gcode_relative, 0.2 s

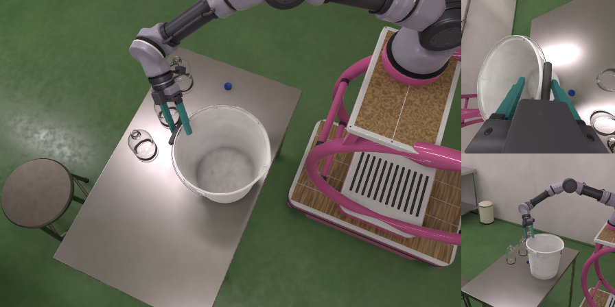R 772 368 968, -49 49 -72, 83 1 -56, 56. Camera 436 705 1971, 16 -30 -94, -92 -40 -3

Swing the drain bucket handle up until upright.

G91 G1 X-1.9 Y-0.6 Z25.1 A-0.6 B-0.1 C0.5 S56.0
